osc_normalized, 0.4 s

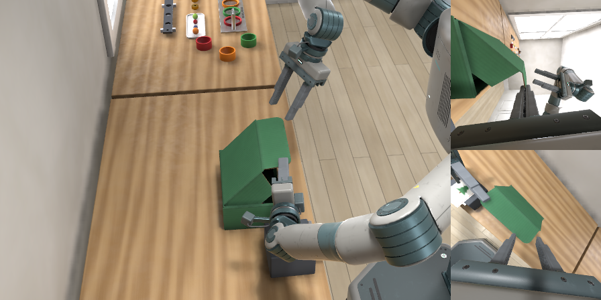R 518 -72 248, 39 0 -92, 54 -81 23, 55. L 534 95 195, -10 -99 1, 10 0 99, 2. Base. Camera 691 1302 1227, -1 -78 -63, -100 5 -5

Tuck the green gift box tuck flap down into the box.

[0.122, 0.164, -0.065, -0.145, 0.174, 0.438, -0.14, -0.022, 0.005, -0.159, 0.002, -0.631, 0.000, 0.99, 0.000, 0.000, 0.000]
